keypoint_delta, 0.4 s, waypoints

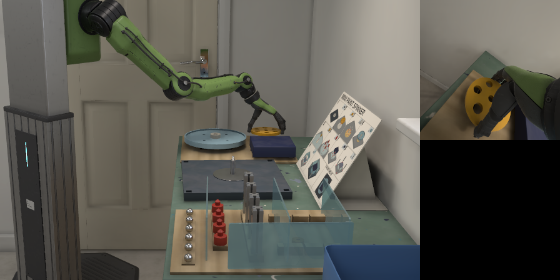R 229 577 2246, 0 100 0, 100 0 4, 96, tips 16 -18 120, 21 112 121, 4 111 123, -13 108 121. Base. Camera 627, 0 27 96, 100 -1 0

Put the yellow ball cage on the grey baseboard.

R499445499501501506501501493t497509502i499488504m500492502r501495501 B500500500
